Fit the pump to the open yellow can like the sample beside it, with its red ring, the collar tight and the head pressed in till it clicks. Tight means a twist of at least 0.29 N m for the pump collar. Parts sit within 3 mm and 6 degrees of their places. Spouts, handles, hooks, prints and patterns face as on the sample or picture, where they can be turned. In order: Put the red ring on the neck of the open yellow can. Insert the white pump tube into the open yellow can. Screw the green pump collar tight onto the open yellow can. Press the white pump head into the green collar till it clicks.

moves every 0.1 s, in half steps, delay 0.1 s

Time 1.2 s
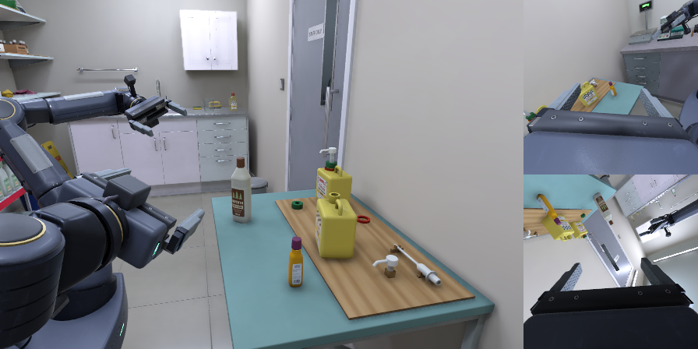C519 R468540353515515598412457520110e385510306 L438533467577521439436537432110e337528449

hold
R500496500 L500496500
R500486500e500488500 L500486500e500488500
R500474498e500472500 L500474498e500472500
R500462498e500460500 L500462498e500460500
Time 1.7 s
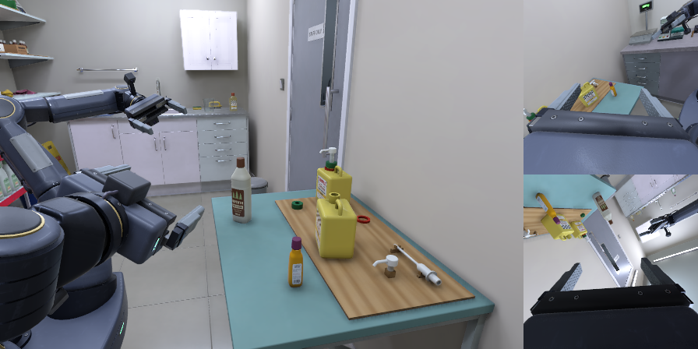C519 R468537353515515598412457520110e385507306 L438530467577521439436537432110e337525449

R500454498e498458500 L500452498e500458500
R500448500e498458502 L500446500e502458500
R500452500e498460502 L500454500e502458500
R500458500e500460500 L500460498e500460500
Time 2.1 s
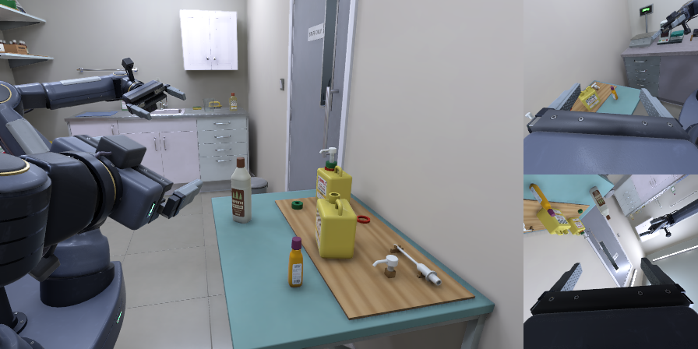C519 R468527353515515598412457520110e385498306 L438520467577521439436537432110e338516449

R498458498e500458500 L500458498e500460500
R498458498e500458500 L498456498e500458500
R500458498e500458500 L498458500e500458500
R500458500e500458498 L500458500e500458500
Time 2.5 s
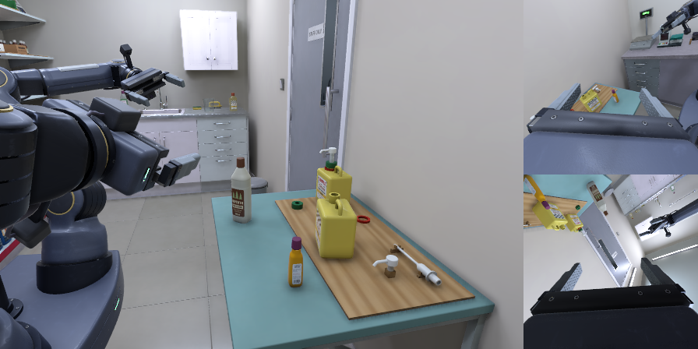C519 R468517352515515598412457520110e385489306 L438510467577521439436537432110e338507448

R500460500e500458500 L500458500e500458500
R500462500e502458500 L500460498e500460500
R500460498e502458500 L500460498e500460500
R500458498e500458500 L500460498e500458500
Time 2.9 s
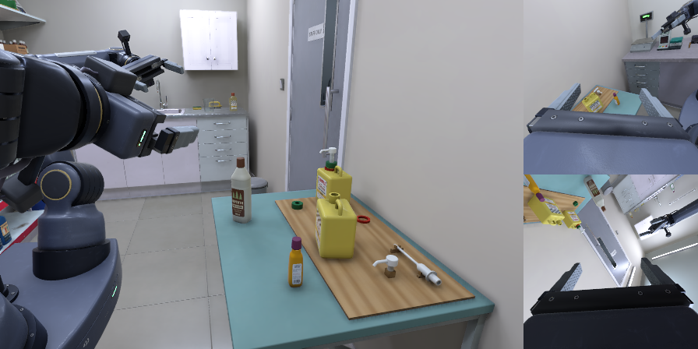C519 R468508353515515598412457520110e385480306 L438501467577521439436537432110e337498448

R500456498e500458500 L500458500e500458500
R500460500e500458498 L500460500e500458500
R500472500e504458498 L500470500e498460500
R500486500e504474498 L500484498e498476500
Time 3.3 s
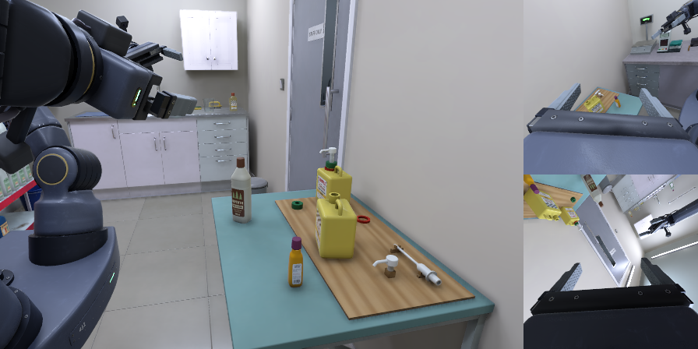C519 R468501353515515598412457520110e385471306 L438493467577521439436537432110e337489449

hold
hold
hold
hold
hold
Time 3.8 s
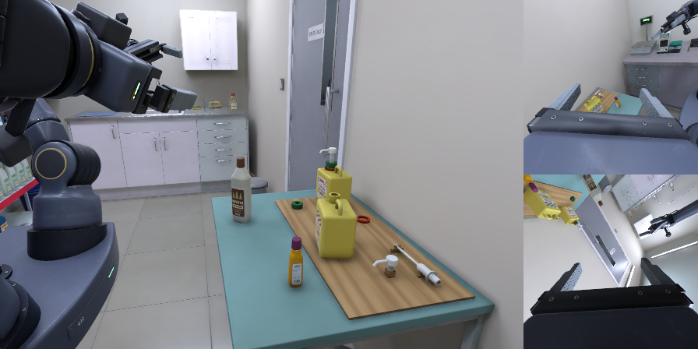C519 R468501353515515598412457520110e385470306 L438493467577521439436537432110e337488449

B502502501
B508506505
B517513512
B526520518
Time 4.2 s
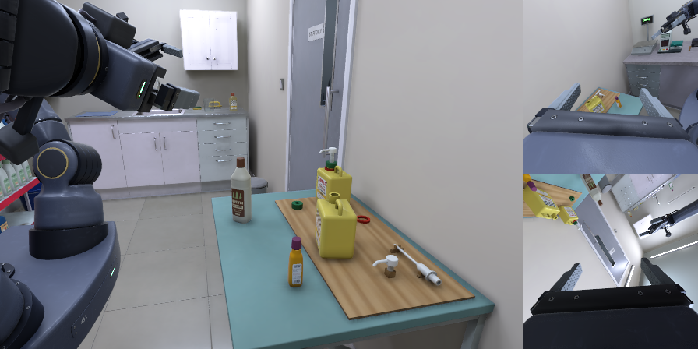C519 R471501356514515598412457519110e389470309 L439493470578521441438537431110e339488451

B534527523
B540532527
B545537531
B549540533
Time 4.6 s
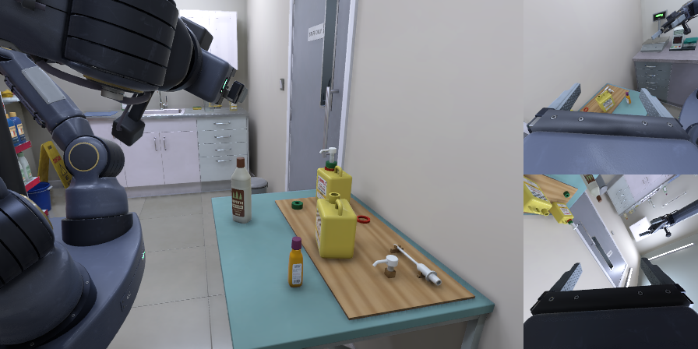C519 R487501379506515599411457512110e409470325 L447493490582521447443537427110e348488462

B552543535
R502500502 B551543536
B550541535
B549540534
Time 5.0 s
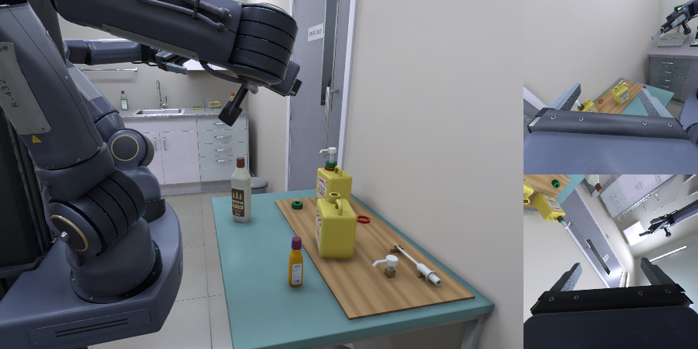C519 R506501412495515599410457502110e434470349 L454493518587521456451537421110e359488479

B545536531
B539531527
B532526522
B525520517
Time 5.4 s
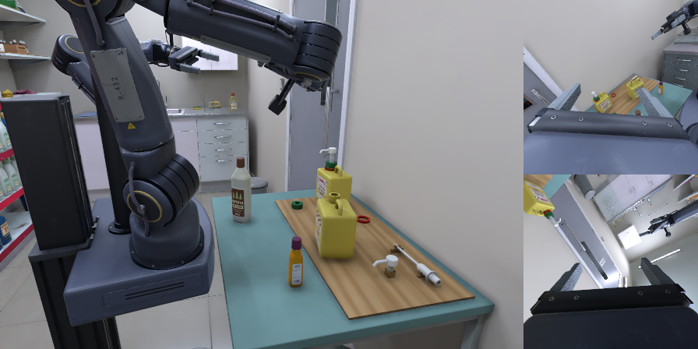C519 R519501438487515598410456495110e452470370 L458494540591521463458537417110e366488493

B516513511
B508506505
hold
hold
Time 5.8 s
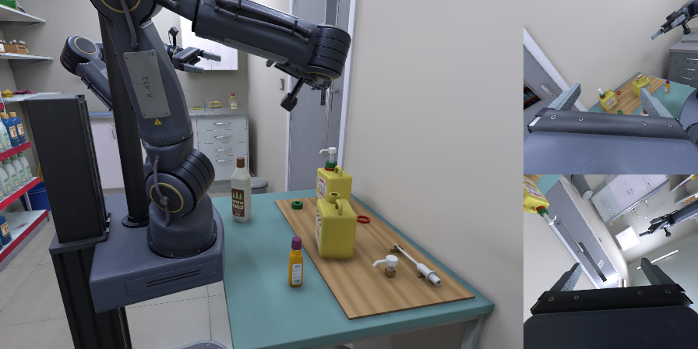C519 R521501445485515598410457493110e456470375 L458493545591521465459537416110e367488497

hold
hold
R512516510496502500460 L514518499502500506460
R525534519490502498460 L528536493506502512460
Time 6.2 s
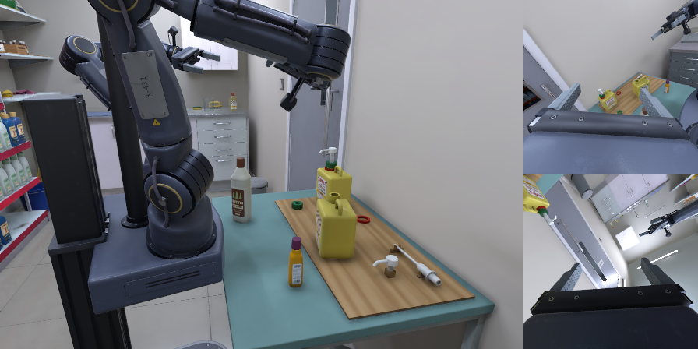C519 R522502445486516598410457494110e457470375 L459495544591523465459536416110e368488497

R535548527486502495460 L542552490509502516460
R543558534484504495460 L551564488511502520500
R548568540482506495471 L557574488511504524500
R556576544478506495500 L563584486513504527500
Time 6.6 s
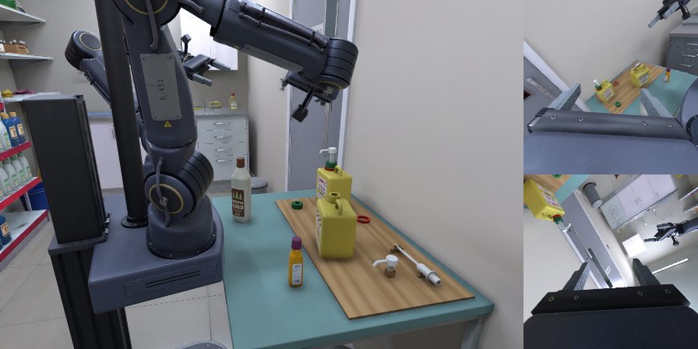C519 R532517454489529595409460502065e468471371 L471511542584541465450536421104e373483499

R560582546476506493500 L569590485515504529500
R560584546476508493500 L567590487515504529461
R562586548476508493500 L567592487515504531500
R562584548476508493500 L567590487515502531500
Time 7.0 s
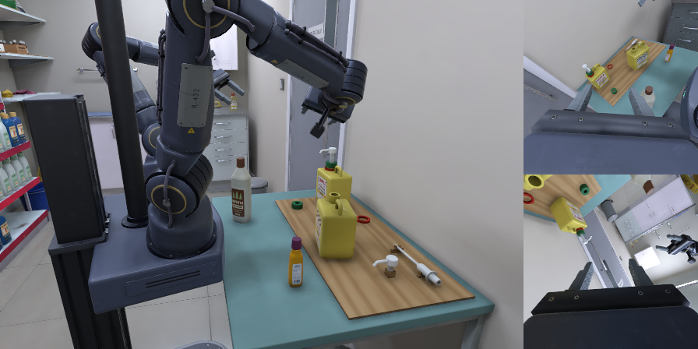C519 R545534464495545589407465513065e487476370 L486530539572562468440532426058e385477505

R562584548474508493500 L567590487515502529500
R560584546474508493500 L567590487515504529500
R560582546476506493500 L565588487515504529500
R560582546476506493500 L565588487515504529500
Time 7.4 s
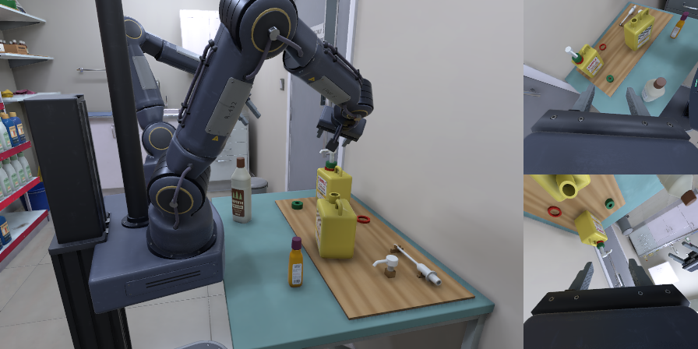C519 R557550473500559581407471521065e506482376 L499547536558577473433527431058e403473513

R560584546476508493500 L565588487515504529500
R560582544476508493500 L565586487515504529500
R560582544474508493500 L563586486515504529500
R558580544476508493500 L561584488515504529500
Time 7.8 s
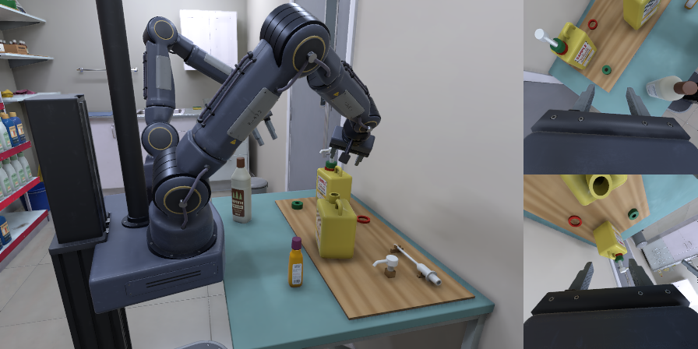C519 R572571485508574567407481531065e519489393 L515569533536591482425517437058e428473521

R558582544476506493500 L561586488517504529500
R556584540476506493500 L559586488515502529500e639532485
R555584538476508493500 L557588488515502529500
R551586536476508493500 L553590488515504527500
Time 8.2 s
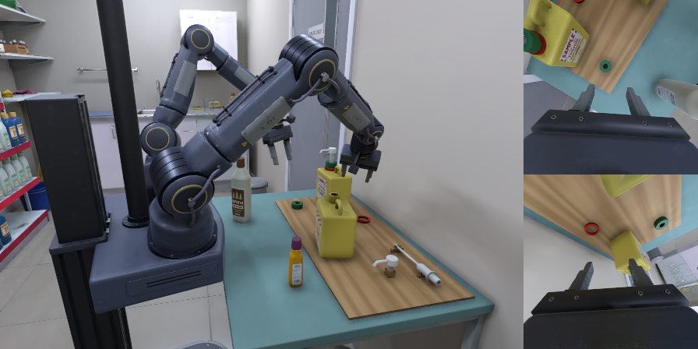C519 R583587493513583555408490537065e526499414 L527586531518598491421508439058e457480519

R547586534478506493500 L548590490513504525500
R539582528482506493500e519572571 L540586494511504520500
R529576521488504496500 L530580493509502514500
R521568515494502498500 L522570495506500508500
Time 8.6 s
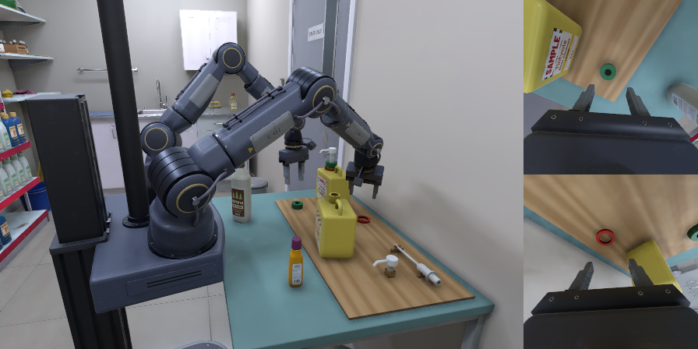C519 R592605500518589543409499541065e530514429 L536606530501600499419501442058e479493513

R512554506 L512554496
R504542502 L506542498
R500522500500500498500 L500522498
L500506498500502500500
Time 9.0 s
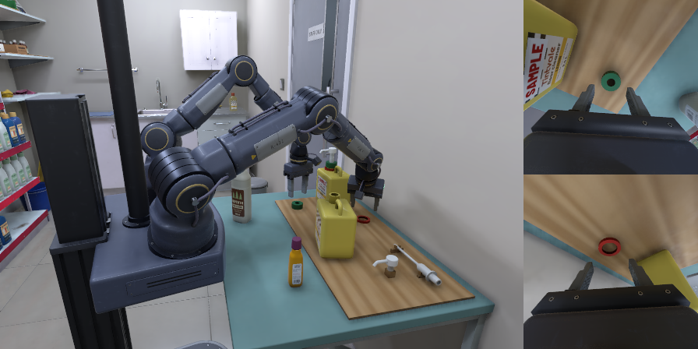C519 R594615501518589542409500541065e532521432 L538615529500600500419500442058e485499513

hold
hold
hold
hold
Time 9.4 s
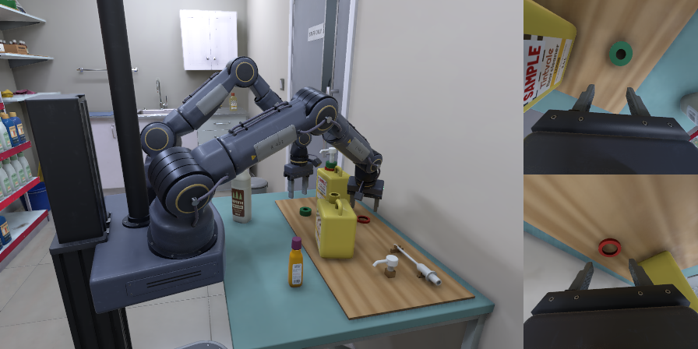C519 R594615501519589542409500541065e532521432 L538615529500600500418500442058e486500513

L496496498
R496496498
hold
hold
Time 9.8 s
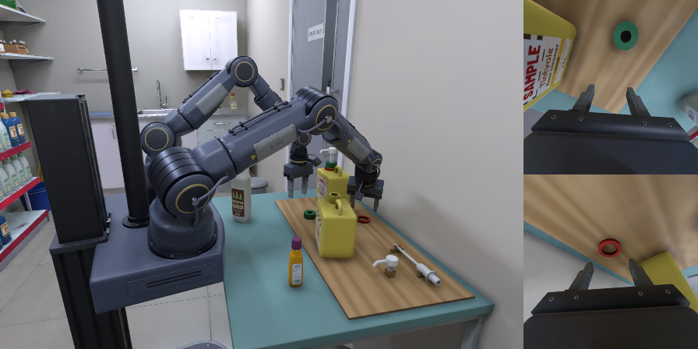C519 R594614501519589542409500541065e532520432 L538615529500600500418500442058e485499513

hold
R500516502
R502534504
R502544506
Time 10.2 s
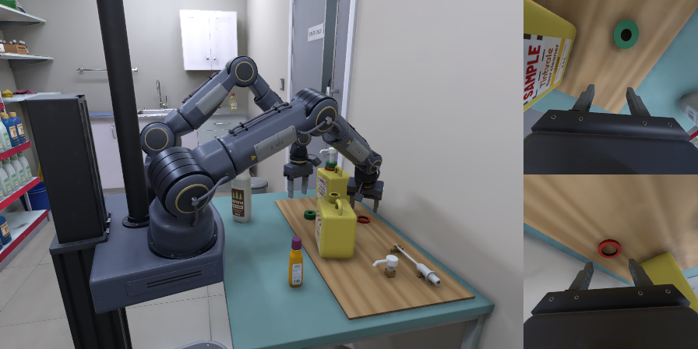C519 R594618501519589542409500541065e533523433 L538615529500600500418500442058e485499513

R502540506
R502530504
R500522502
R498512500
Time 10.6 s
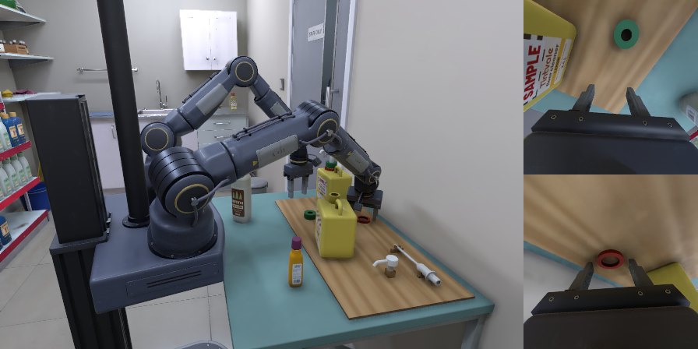C519 R595626503519589542409500541065e534529435 L538615529500600500418500442058e485499513

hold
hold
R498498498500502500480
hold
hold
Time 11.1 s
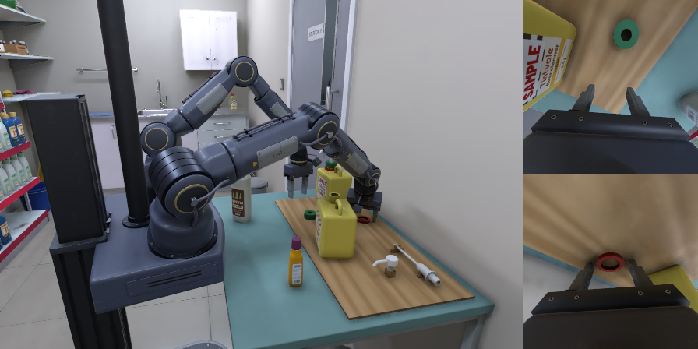C519 R595626503519589541409500542065e534530435 L538615529500600500418500442058e485499513

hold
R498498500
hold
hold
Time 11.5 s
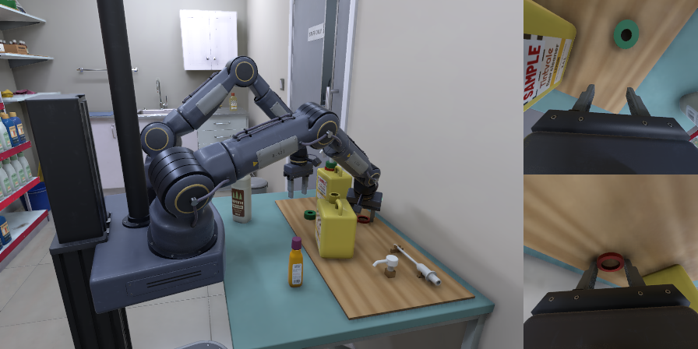C519 R595626503519589541409500542048e534530435 L538615529500600500418500442058e485499513

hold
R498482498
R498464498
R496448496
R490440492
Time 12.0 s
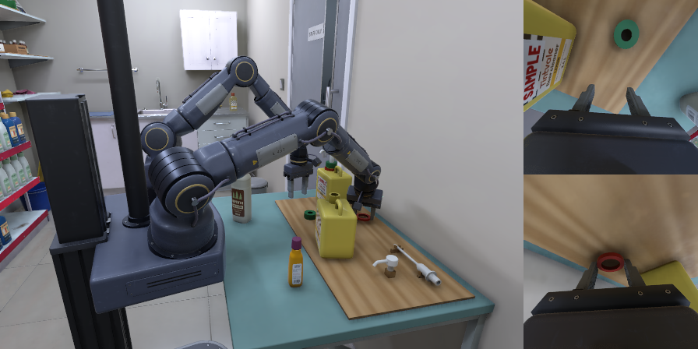C519 R595621502519589541409500542048e533525434 L538615529500600500418500442058e485499513

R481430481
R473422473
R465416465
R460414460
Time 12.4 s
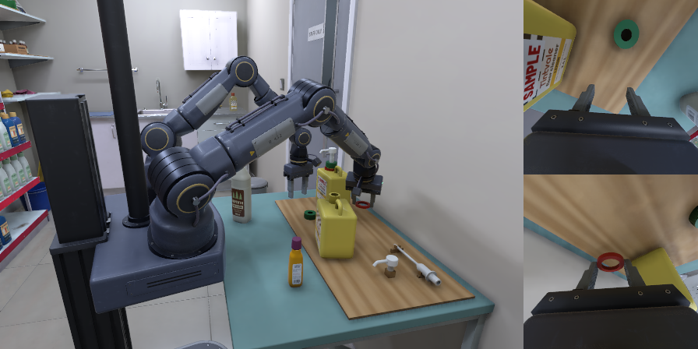C519 R591606498519589542409500542048e528509429 L538615529500600500418500442058e485499513

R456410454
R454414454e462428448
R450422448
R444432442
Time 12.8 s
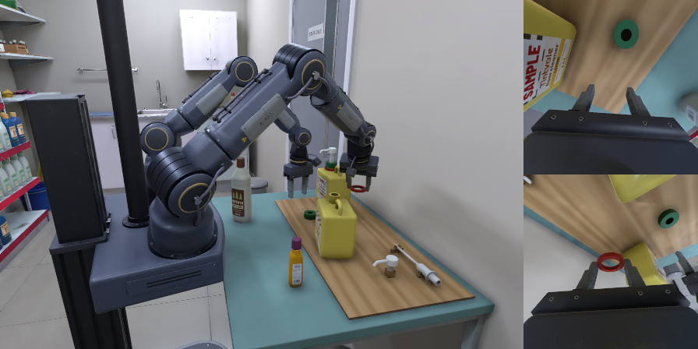C519 R580586487519589542409500542048e519492418 L538615529500600500418500442058e485499513

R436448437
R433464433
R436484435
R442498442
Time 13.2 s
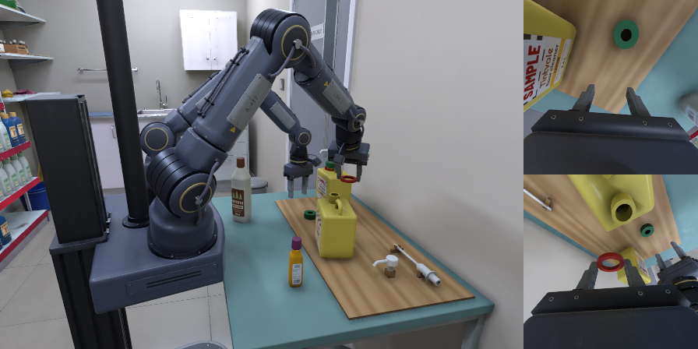C519 R568578475519589542409500542048e508481405 L538615529500600500418500442058e485499513

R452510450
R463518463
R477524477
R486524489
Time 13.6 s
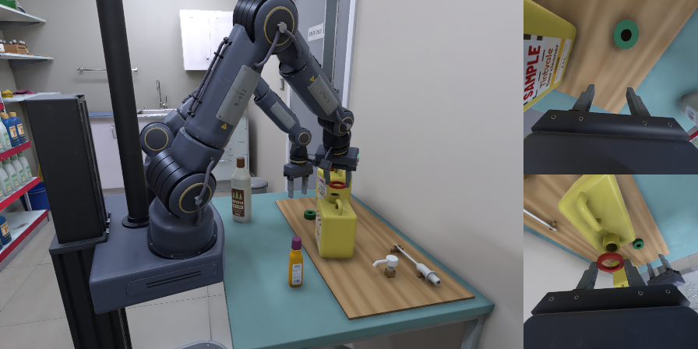C519 R558582466519589542409500542048e504478399 L538615529500600500418500442058e485500513

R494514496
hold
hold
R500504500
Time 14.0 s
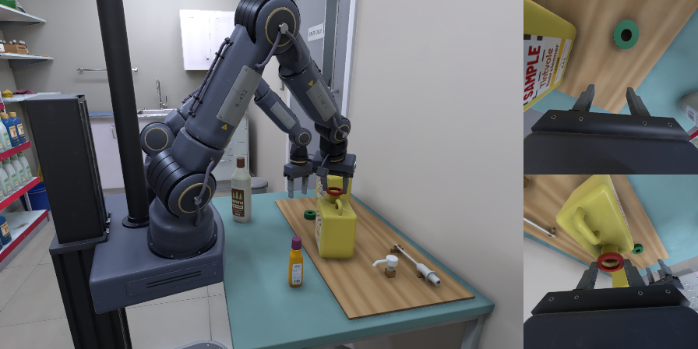C519 R558584465519589541409500542048e505479400 L538615529500600500418500442058e485500513

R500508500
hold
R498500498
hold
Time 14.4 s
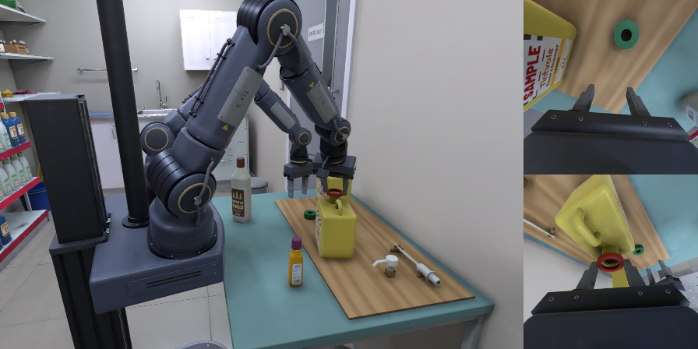C519 R558585465519589541409500542048e506479400 L538615529500600500418500442058e485500513

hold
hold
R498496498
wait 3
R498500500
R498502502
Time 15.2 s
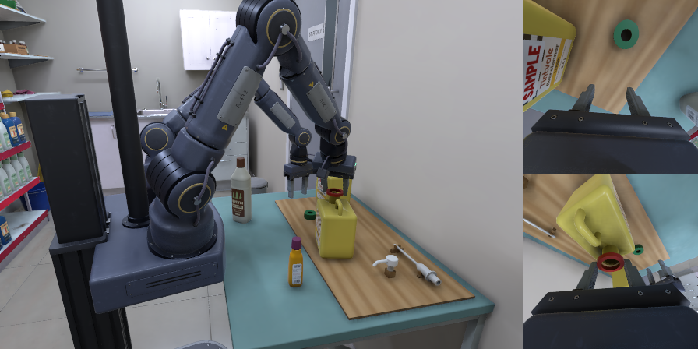C519 R558584465519589541409500542048e505479400 L538615529500600500418500442058e485500513

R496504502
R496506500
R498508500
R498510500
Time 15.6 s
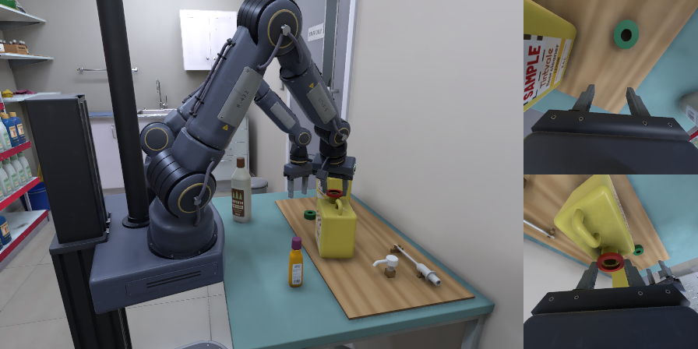C519 R558586465519589541409500542048e506480400 L538615529500600500418500442058e485500513

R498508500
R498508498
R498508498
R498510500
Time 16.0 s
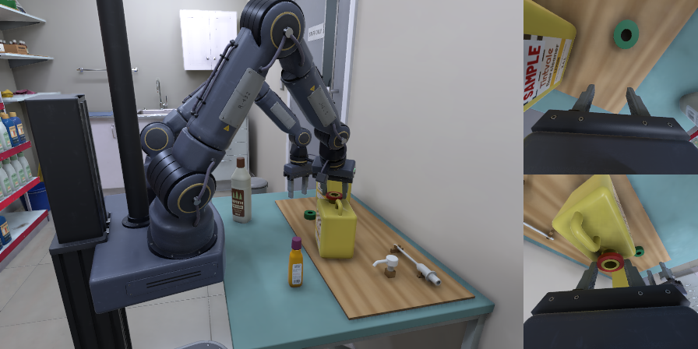C519 R558588465519589541409500542048e508480401 L538615529500600500418500442058e485500513

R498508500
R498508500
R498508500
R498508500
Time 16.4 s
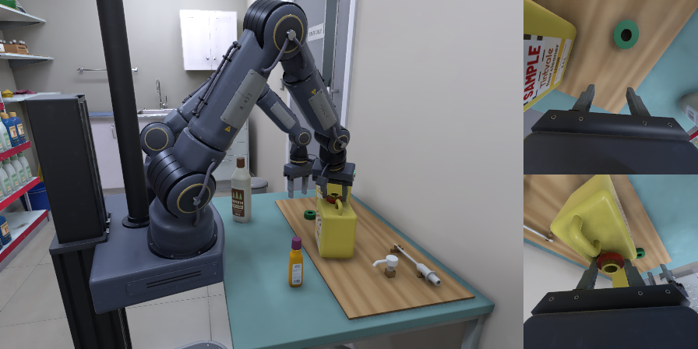C519 R558590465519589541409500542048e509481402 L538615529500600500418500442058e485499513

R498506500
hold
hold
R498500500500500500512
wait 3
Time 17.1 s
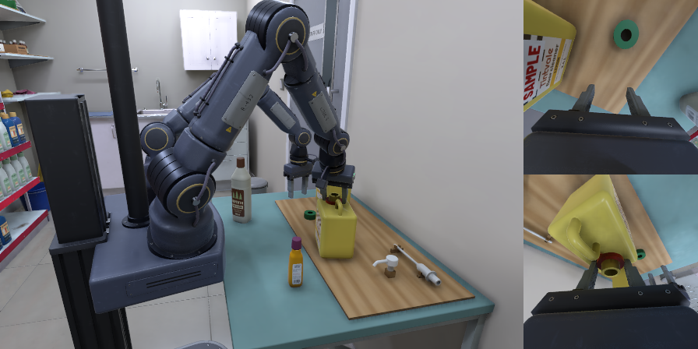C519 R558591465519589541409500542048e509482402 L538615529500600500418500442058e485500513

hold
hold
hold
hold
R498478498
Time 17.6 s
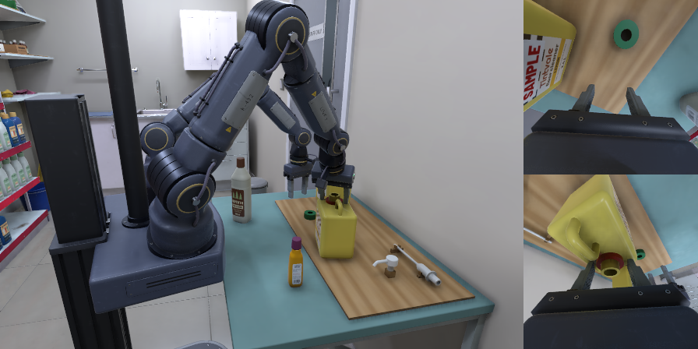C519 R558591465519589541409500542060e509482402 L538615529500600500418500442058e485500513

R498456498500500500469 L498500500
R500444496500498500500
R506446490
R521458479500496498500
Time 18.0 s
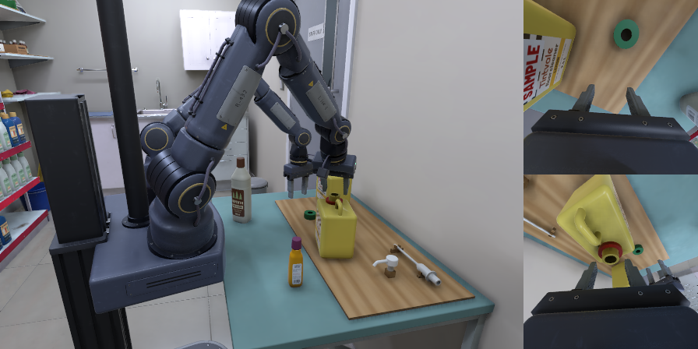C519 R559580464519589541409500541030e504478399 L538615529500600500418500442058e485500513

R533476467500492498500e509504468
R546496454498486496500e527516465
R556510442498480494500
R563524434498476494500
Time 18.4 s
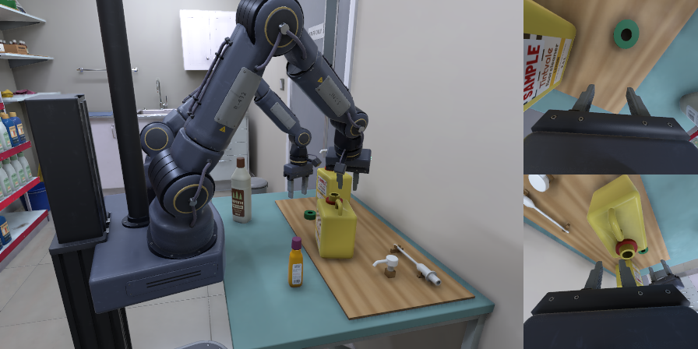C519 R570580453517589543405503530029e508481391 L538615529500600500418500442058e486500513

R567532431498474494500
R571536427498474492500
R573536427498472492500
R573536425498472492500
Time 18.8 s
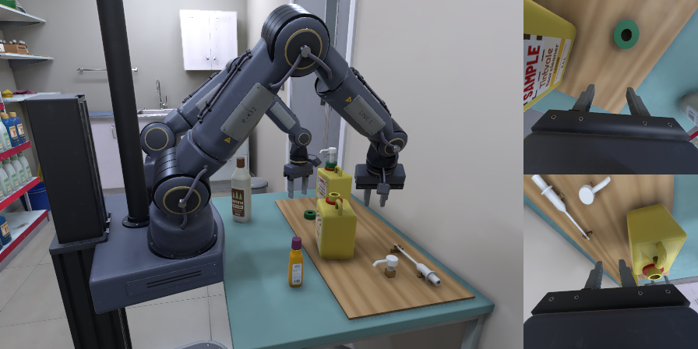C519 R586588437512589544401509510029e518490384 L538615529500600500418500442058e485500513

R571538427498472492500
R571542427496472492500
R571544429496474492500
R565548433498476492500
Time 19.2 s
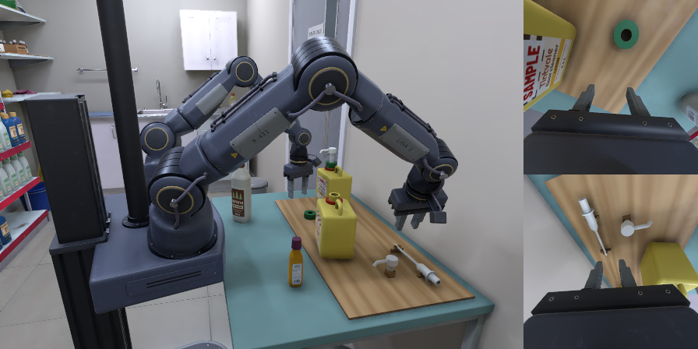C519 R600596423508589545401513492029e529504379 L538615529500600500418500442058e485499513

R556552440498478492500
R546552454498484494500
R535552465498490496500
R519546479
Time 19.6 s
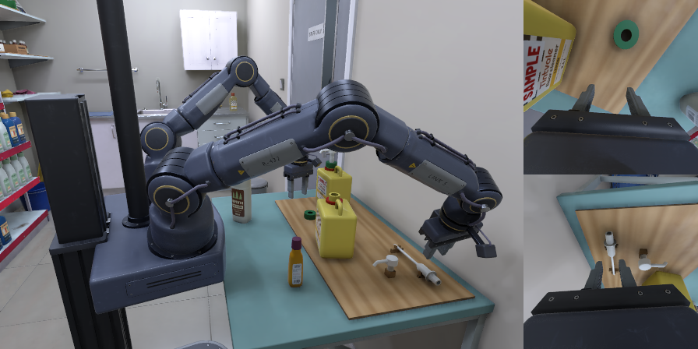C519 R611609412506589545404517479029e537519376 L538615529500600500418500442058e485499513

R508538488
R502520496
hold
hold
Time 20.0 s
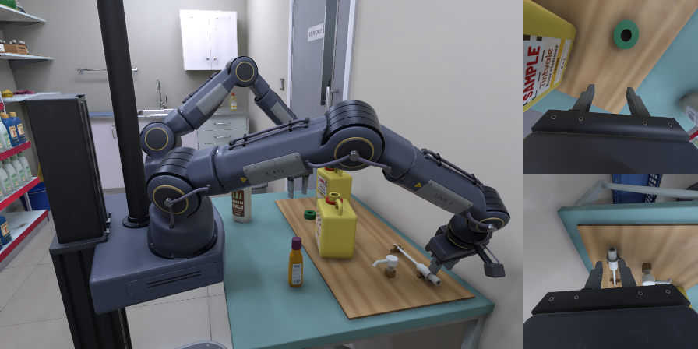C519 R612614411506589545404517479029e539524376 L538615529500600500418500442058e485499513

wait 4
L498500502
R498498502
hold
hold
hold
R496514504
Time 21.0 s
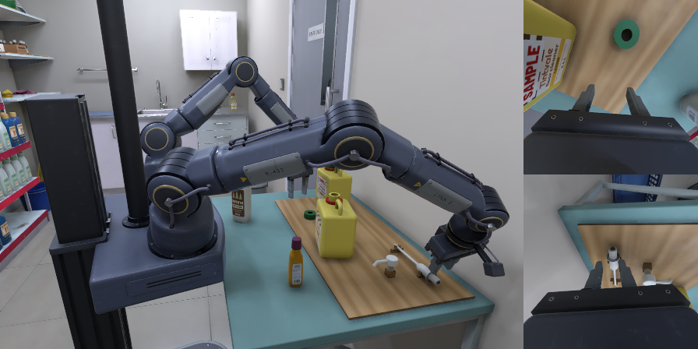C519 R612613411506589544404517479029e539524376 L538615529500600500418500442058e486500513

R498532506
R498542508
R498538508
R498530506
